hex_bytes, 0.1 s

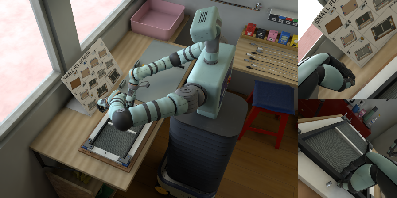R -107 1338 1122, 1 100 -4, -47 -3 -88, 5, tips 13 28 105, 19 45 106, 3 47 105. L -258 1258 1026, -8 100 4, 90 9 -42, 0, tips 12 -35 104, 18 -42 105, 4 -41 105. Base. Camera 1384, 0 75 66, 100 0 0

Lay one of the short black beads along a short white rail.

7FE805811800800800FFF800800800800800800800800800800800800800800800FFF800800800800800800800800800800800800
